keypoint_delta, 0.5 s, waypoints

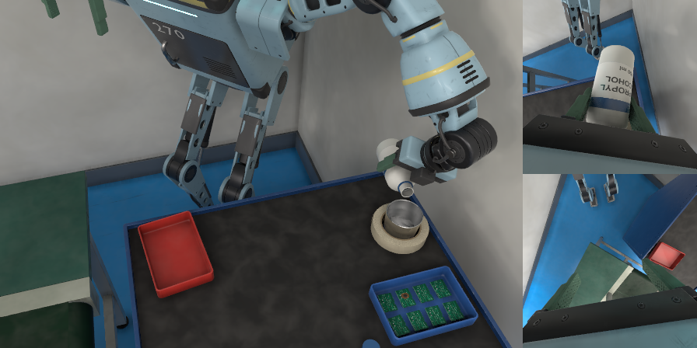R -337 472 820, 0 100 0, 87 0 -49, 110. L 282 749 695, -32 83 45, 91 41 -10, 59. Camera 1699, 0 74 68, 100 0 0

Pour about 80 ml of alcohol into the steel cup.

R500500501 L501504487485476535509484523
